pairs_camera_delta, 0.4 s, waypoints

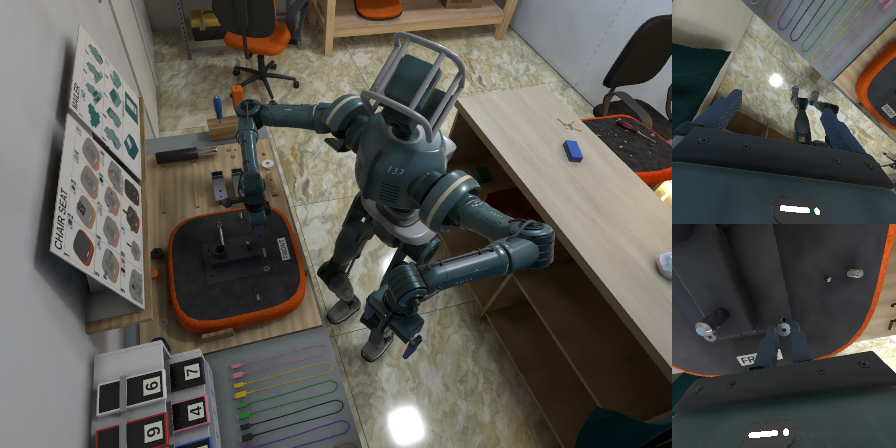R -258 16 1429, -7 62 78, -28 -77 58, 18. L 115 242 959, -7 62 78, -66 -62 43, 110. Base. Camera 1277, 7 -62 -78

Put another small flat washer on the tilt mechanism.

R: position x=-1 y=+14 z=+17 rotation rx=+0.1 ry=-0.1 rz=+0.0 grip=-4 | L: position x=+0 y=+0 z=+0 | base forward=+0 left=+0 turn_left=+0.0
